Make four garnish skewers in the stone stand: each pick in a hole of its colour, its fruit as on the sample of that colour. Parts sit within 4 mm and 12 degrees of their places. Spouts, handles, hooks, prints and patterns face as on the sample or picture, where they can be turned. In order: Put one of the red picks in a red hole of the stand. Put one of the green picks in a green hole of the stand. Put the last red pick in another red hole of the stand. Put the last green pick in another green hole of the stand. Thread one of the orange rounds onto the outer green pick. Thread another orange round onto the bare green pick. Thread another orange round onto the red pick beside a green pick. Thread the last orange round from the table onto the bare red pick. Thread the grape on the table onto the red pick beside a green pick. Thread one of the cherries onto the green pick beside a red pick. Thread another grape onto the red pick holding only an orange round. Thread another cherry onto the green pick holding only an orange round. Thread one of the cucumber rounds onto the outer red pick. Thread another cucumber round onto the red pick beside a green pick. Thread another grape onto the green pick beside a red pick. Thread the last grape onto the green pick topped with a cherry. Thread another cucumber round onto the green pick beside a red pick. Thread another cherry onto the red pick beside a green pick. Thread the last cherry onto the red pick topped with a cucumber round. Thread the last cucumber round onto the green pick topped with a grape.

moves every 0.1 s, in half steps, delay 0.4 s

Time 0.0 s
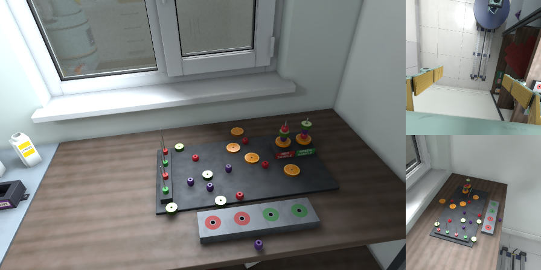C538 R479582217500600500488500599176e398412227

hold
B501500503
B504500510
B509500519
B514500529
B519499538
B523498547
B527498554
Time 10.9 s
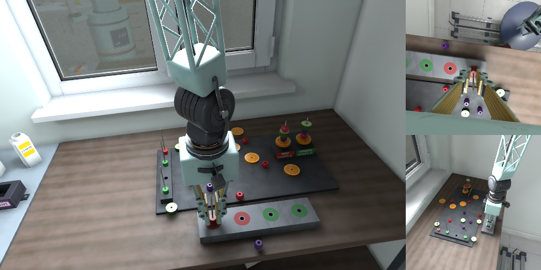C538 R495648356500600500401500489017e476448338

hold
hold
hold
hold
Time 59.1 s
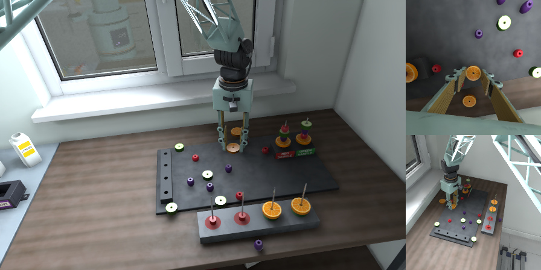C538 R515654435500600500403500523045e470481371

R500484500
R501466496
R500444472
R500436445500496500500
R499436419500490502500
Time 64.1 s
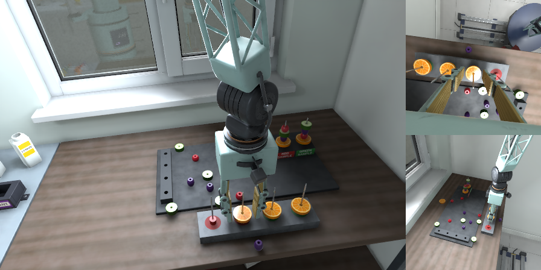C538 R514645358500600500401500489060e482449331

R507498604
R508512610
R508514610
R507514608
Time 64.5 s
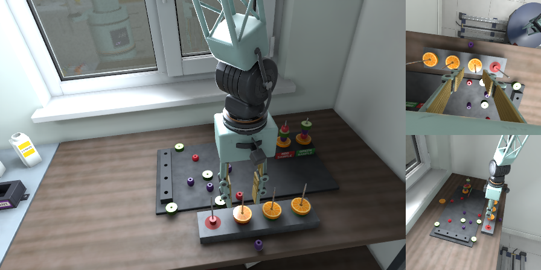C538 R515636368500600500401500489060e476446335

R507516608
R508514610
R508516610
R508516610
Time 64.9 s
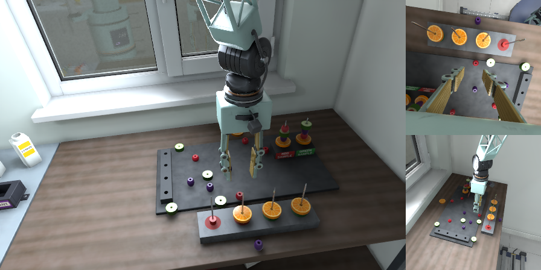C538 R516637388499600498401499489060e474452344

R508516610
R507516608
R507518608
R508518610
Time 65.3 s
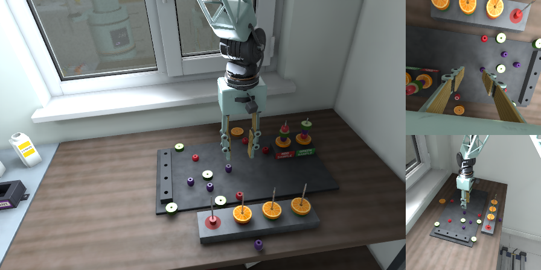C538 R518640415499600498401499489060e471466360

R508520610
R509522604
R507524594
R505526566
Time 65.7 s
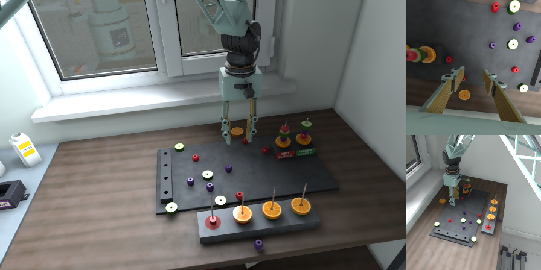C538 R519643436499600498401499489060e470477368

R503524538
R502516516
hold
hold
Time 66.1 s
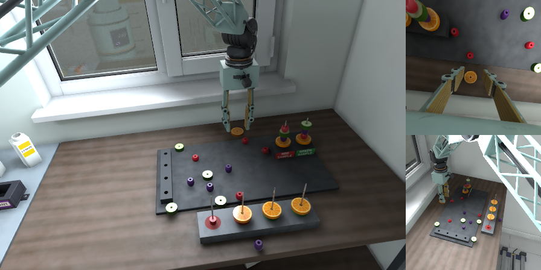C538 R521647458499600497401499489060e469495379

hold
R502516500
R500530500
R500534500
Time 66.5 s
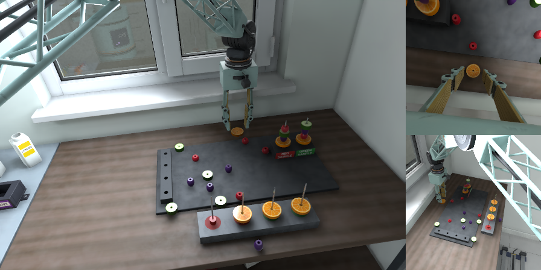C538 R521650463500600499401500489060e468500381

R500522500
R500508502
hold
R500500500500500500480
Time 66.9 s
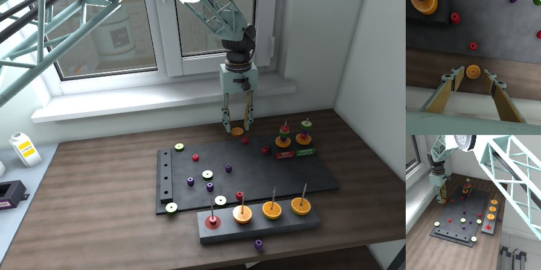C538 R521655463500600500401500489060e469503382

hold
hold
hold
hold
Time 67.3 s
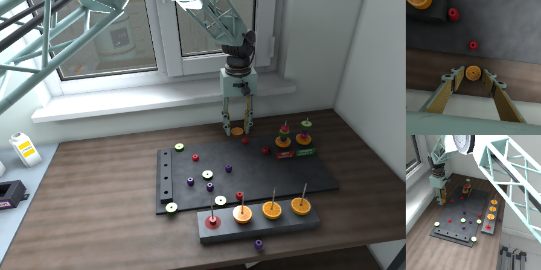C538 R521657463500600500401500489060e469504382

hold
hold
hold
R500486500
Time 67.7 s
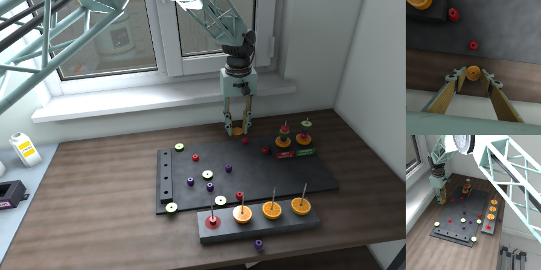C538 R521657463500600500401500489046e469504382

R499468496
R494448475
R486440447
R481442422
R477450408
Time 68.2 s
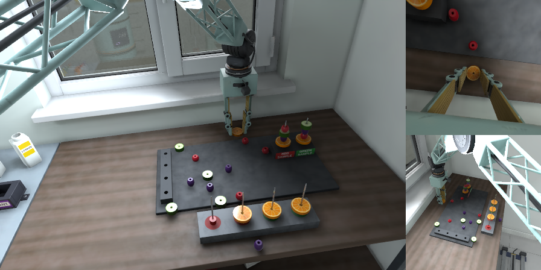C538 R521656463500600500401500489045e469503382

R476462400496500503500
R475466396
R475468396
R473470399
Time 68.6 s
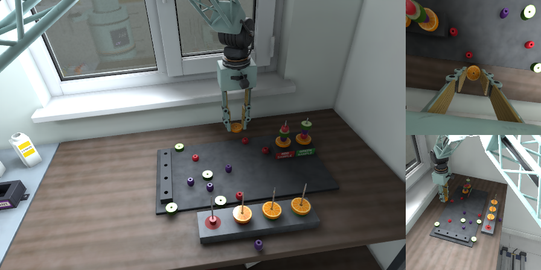C538 R519644453501600502401501489045e467485375

R475470398
R475470398
R475470398
R475470396
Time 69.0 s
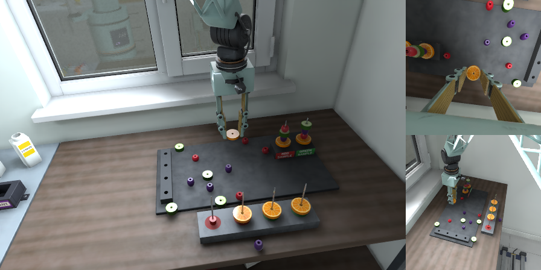C538 R513636431501600503401502489045e465465363

R475470396
R473470399
R475470398
R475470398
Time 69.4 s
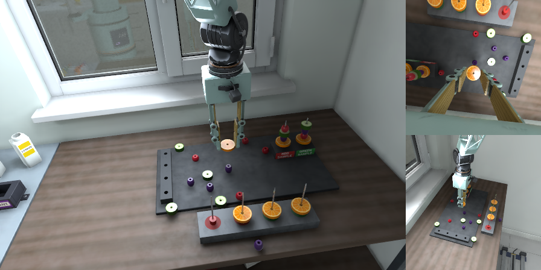C538 R507628406501600502401501489045e463447348

R475472396
R475476398
R476482400
R477490408
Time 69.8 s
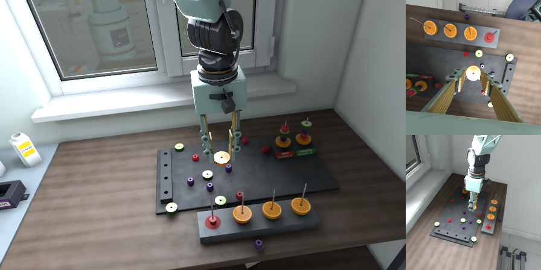C538 R501622384501600502401501489045e460434335

R485504437
R494516469
R498516488
hold
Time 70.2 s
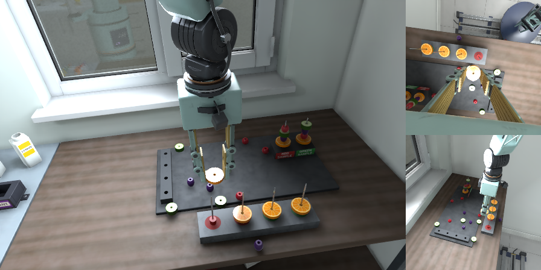C538 R497617365501600502401501489045e458427325

hold
hold
R500508500
R500516500
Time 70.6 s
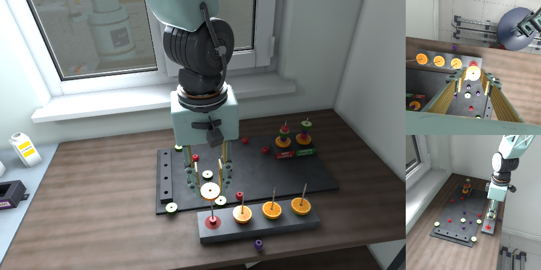C538 R494619355500600500401500489045e460426322

R500522500
R500524500
R500534500
R500546500
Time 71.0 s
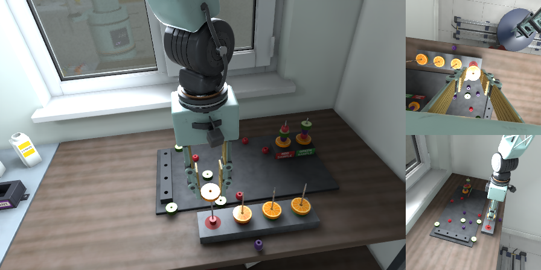C538 R494619356500600500401500489045e460427323

R500552500
R500550500
R500550500
R500550500
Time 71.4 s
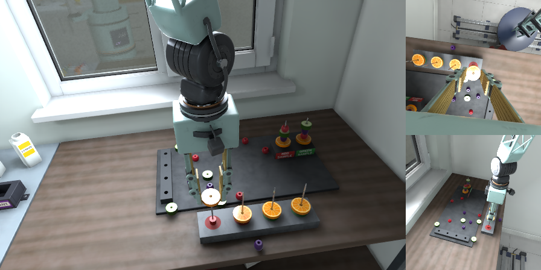C538 R494626356500600500401500489045e465432327

R500548500
R500546500
R500534500
R500522500
